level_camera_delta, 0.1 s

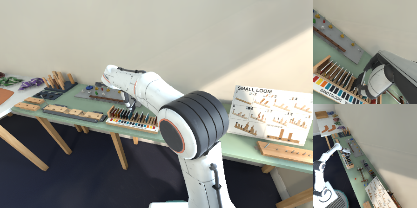R -149 495 622, 6 100 1, 25 -2 97, 35, tips 21 26 176, 21 103 178, 9 63 94, -14 59 84, -31 58 76. Camera 643, 0 62 78, 100 0 0

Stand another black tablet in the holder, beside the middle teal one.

R492529497499500500484t500506499i501493499m500500500r500500500l501500500
